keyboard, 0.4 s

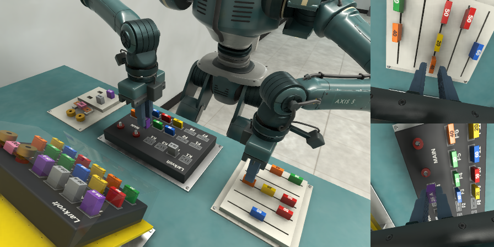R -79 363 474, 0 100 1, 54 -1 84, 14. L 182 405 351, 0 100 0, -54 0 -84, 22. Base. Camera 1265, 4 61 79, 100 -7 0

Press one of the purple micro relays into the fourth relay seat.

R> d9 f19 s9 x14
